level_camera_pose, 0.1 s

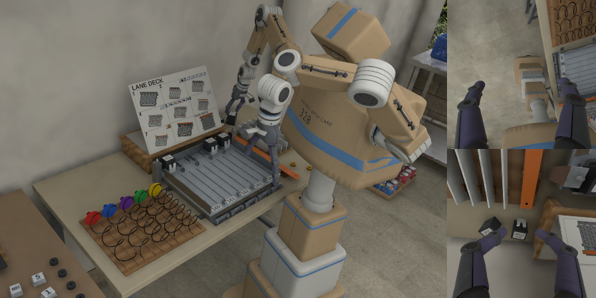R 134 964 1807, -19 97 17, -69 -1 -72, 49, tips 0 -34 146, 0 32 147. L 168 675 955, 0 100 0, -47 0 88, 126, tips 0 75 146, 0 -74 147. Base. Camera 1105, 5 55 83, 100 -9 0
R534741702481597517431499428049t500500500i500500500 L542669489500600500453500588126t500500500i500500500 B500500500

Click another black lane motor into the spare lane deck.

R534745712488597522412500452050
